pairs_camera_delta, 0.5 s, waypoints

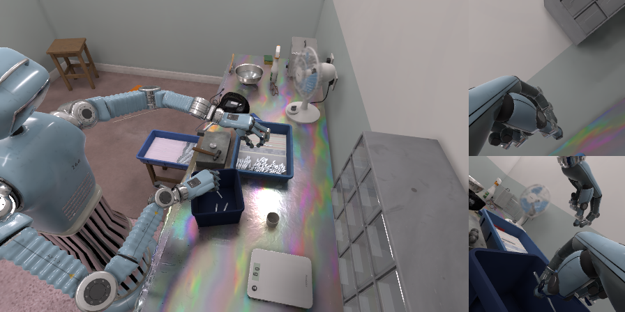R -84 114 1000, 24 48 84, 73 -66 16, 0, tips 20 75 126, 19 95 128, 6 64 80, -10 65 58, -22 63 51. L 78 -50 972, 34 70 63, -91 9 40, 17, tips 25 -78 127, 25 -103 127, 7 -119 127, -9 -63 65, -21 -61 57. Camera 953, 3 -67 -74

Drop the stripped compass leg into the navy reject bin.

R: position x=+0 y=+0 z=+0 grip=+16 thumb thumb_x=-3 thumb_y=-15 thumb_z=+1 index index_x=-2 index_y=+22 index_z=+0 middle middle_x=+1 middle_y=+3 middle_z=+1 ring ring_x=+1 ring_y=-1 ring_z=+8 little little_x=+2 little_y=-1 little_z=+7 | L: position x=+0 y=+0 z=+0 grip=-1 thumb thumb_x=+0 thumb_y=+0 thumb_z=+0 index index_x=+0 index_y=+0 index_z=+0 middle middle_x=+0 middle_y=+1 middle_z=+0 ring ring_x=+0 ring_y=+0 ring_z=+0 little little_x=+0 little_y=+0 little_z=+0
